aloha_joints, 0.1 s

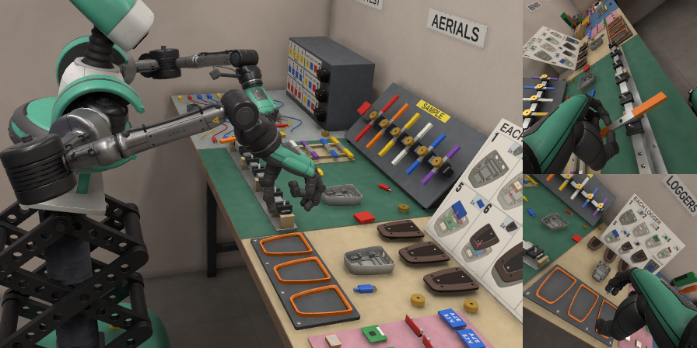R joints 92 117 -61 114 103 -67 -1, 397 -502 172, 0 0 -100, 100 2 0, 51, tips 16 14 124, 24 79 125, 6 80 125, -10 40 66, -21 39 60. L joints 91 46 -69 109 93 -70 -15, 496 54 81, 1 4 -100, -26 96 4, 2, tips 18 -34 106, 19 -57 108, 6 -45 62, -10 -43 56, -22 -42 51. Torso joints 156. Base. Camera 64 -1384 670, 27 86 -42, 96 -28 4
[1.593, 0.806, -1.207, 1.894, 1.628, -1.220, -0.270, 0.02, 0.018, -0.034, 0.106, 0.019, -0.057, 0.108, 0.006, -0.045, 0.062, -0.010, -0.043, 0.056, -0.022, -0.042, 0.051, 1.605, 2.034, -1.062, 1.995, 1.797, -1.177, -0.011, 0.53, 0.016, 0.014, 0.124, 0.024, 0.079, 0.125, 0.006, 0.080, 0.125, -0.010, 0.040, 0.066, -0.021, 0.039, 0.060, 0.156, 0.000, 0.000, 0.000]

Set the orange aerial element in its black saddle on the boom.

[1.599, 0.643, -1.206, 1.763, 1.696, -1.280, -0.471, 0.00, 0.018, -0.042, 0.102, 0.021, -0.048, 0.102, 0.006, -0.045, 0.062, -0.010, -0.043, 0.056, -0.021, -0.042, 0.051, 1.605, 2.035, -1.062, 1.995, 1.798, -1.177, -0.012, 0.53, 0.016, 0.014, 0.124, 0.024, 0.079, 0.125, 0.006, 0.080, 0.125, -0.010, 0.040, 0.066, -0.022, 0.039, 0.059, 0.156, 0.000, 0.000, 0.000]
